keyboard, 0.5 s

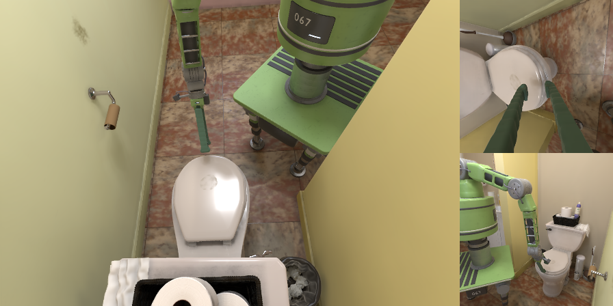R -160 950 538, 6 83 -56, -7 56 82, 52. Camera 1437, -5 89 46, 100 5 0

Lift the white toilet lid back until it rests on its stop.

> a1 f4 s2
